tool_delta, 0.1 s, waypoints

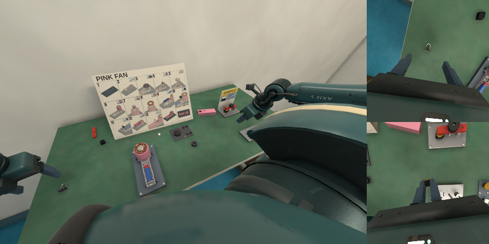R 279 418 435, -18 94 29, 83 -1 55, 13. L -433 389 138, -8 98 15, 86 0 51, 78. Base. Camera 503, 0 71 71, 100 0 0

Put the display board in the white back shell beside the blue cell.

R539418478500499500487 L500500500500501502500 B500500500
